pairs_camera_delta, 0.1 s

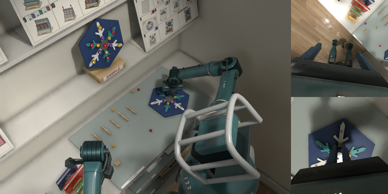R 144 -23 1724, -3 41 91, 99 -9 7, 14. L -147 288 1015, 1 64 77, 27 -75 61, 110. Base. Camera 1354, -1 -64 -77

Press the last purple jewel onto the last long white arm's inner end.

R: position x=-1 y=+0 z=+0 rotation rx=+0.0 ry=+0.0 rz=+0.1 grip=+14 | L: position x=+0 y=+0 z=+0 | base forward=+0 left=+0 turn_left=+0.0
